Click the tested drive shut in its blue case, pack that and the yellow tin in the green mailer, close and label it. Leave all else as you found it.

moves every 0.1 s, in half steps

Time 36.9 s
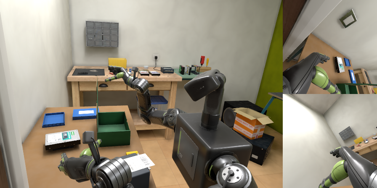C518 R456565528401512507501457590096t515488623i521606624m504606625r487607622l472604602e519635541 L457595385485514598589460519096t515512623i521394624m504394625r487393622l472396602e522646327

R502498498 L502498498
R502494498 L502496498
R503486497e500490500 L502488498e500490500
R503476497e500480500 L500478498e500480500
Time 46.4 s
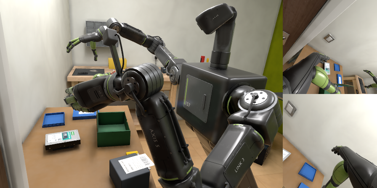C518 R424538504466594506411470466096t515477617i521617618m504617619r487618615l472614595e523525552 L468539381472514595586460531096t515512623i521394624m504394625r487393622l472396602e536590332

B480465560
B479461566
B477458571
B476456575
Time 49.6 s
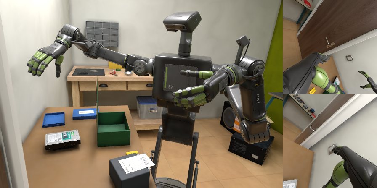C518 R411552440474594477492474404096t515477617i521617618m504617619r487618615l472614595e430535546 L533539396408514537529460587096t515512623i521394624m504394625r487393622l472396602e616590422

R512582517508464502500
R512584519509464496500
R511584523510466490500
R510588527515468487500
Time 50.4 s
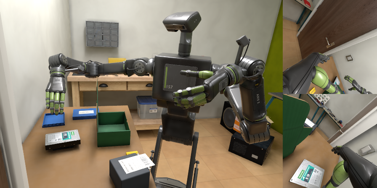C518 R416591451497600492535493406096t515477617i521617618m504617619r487618615l472614595e429565545 L533539396408514537529460587096t515512623i521394624m504394625r487393622l472396602e616590422

R509566525518486494500
R508550518513488497500
R508536512508492500500
R505518507504496501500
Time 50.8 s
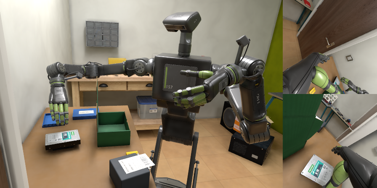C518 R417602454500600500542500409096t515477617i521617618m504617619r487618615l472614595e429567544 L533539396408514537529460587096t515512623i521394624m504394625r487393622l472396602e616590422

hold
hold
R502516502
R500536502
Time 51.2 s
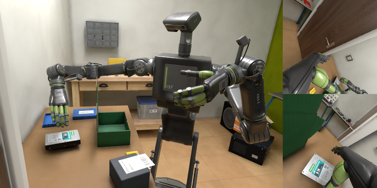C518 R416605455499600500542501409096t515477617i521617618m504617619r487618615l472614595e429567544 L533539396408514537529460587096t515512623i521394624m504394625r487393622l472396602e616590422

R498554502500498500500
R498562502
R500562502
R502556502
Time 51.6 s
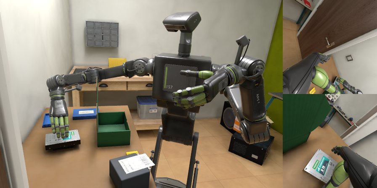C518 R415618455500600500542500409096t515477617i521617618m504617619r487618615l472614595e431574544 L533539396408514537529460587096t515512623i521394624m504394625r487393622l472396602e616590422

R502550500
R502544500
R502534500
R502522502e503508497
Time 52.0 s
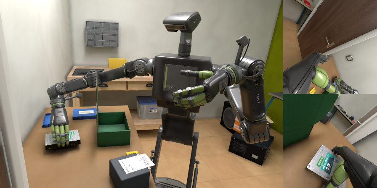C518 R415628455500600500543500410096t515477617i521617618m504617619r487618615l472614595e432579543 L533539396408514537529460587096t515512623i521394624m504394625r487393622l472396602e616590422

R502510502e500500498
hold
hold
Rt500503502i500494504m500495503r500495503l500495504
Rt500505503
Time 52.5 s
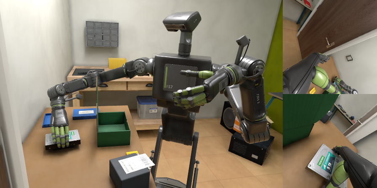C518 R415629455500600500542500409096t515477617i521616618m504616620r487617616l472613596e432579543 L533539396408514537529460587096t515512623i521394624m504394625r487393622l472396602e616590422

Rm500495503r500495503l500495504
Ri500499500m500495503r500495503l500494504
Ri500499500m500495503r500496503l500493505
Rt500505503m500498501r500495503
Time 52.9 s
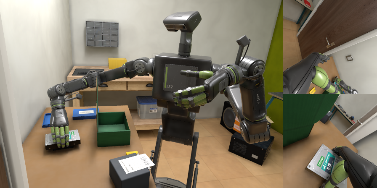C518 R415628454500600500543500409096t515482620i521615620m504611624r488611620l472605602e432579543 L533539396408514537529460587096t515512623i521394624m504394625r487393622l472396602e616590422

Ri500499500m500500499r500499500
R503498503t500505502r500500499l500496502
Rt500506502l500496502
Rl500495502
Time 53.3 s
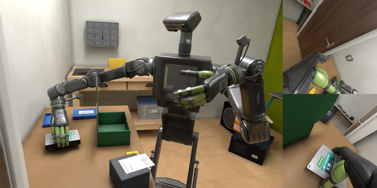C518 R415628454499600500543500410096t515488623i521614620m504611623r487610620l472600605e432579543 L533539396408514537529460587096t515512623i521394624m504394625r487393622l472396602e616590422

R502500502500500498500r500501500l500495503
Rl500494503
Rm500501500
Rl500496502
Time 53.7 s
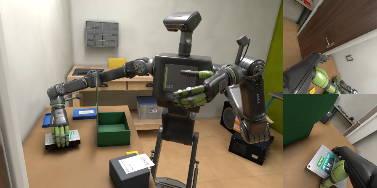C518 R415628454500600499543499410096t515491624i521614620m504611623r487611619l472597606e432579543 L533539396408514537529460587096t515512623i521394624m504394625r487393622l472396602e616590422

R503500505502500500500t500504501i500497501m500499500r500498501l500508496
Rt501522503i500488504m500493501r500496501
Rt501542502i499477507m500485503r500494502l500504498
Rt502545499i499475506m500484503r500493502
Ri499474506m500483503
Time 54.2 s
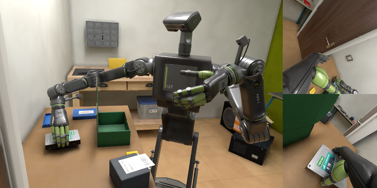C518 R415628455500600500543500410096t515498626i521611621m504610623r487610620l472603603e432579544 L533539396408514537529460587096t515512623i521394624m504394625r487393622l472396602e616590422

Rr501493502
Rt501542499
Ri500474506
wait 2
R502480500
R504458501
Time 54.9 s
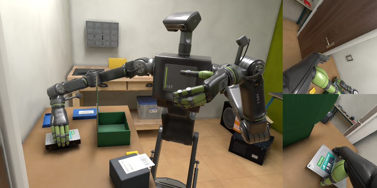C518 R415626455500600501543500410096t516497625i521611621m504609624r487609620l472603603e432579543 L533539396408514537529460587096t515512623i521394624m504394625r487393622l472396602e616590422

R502434498t499543499m501484502r500493502
R504420499500502500500
R507408495498506500500
R510402492498508502500
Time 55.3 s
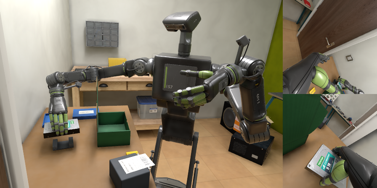C518 R416610454500600500540500408096t516497625i521611621m504609624r487609620l472603603e430572544 L533539396408514537529460587096t515512623i521394624m504394625r487393622l472396602e616590422

R516398483497510503500
R522398474495514505500e489454493
R529406463490516508500e491458494
R534416459488518509500e493482484
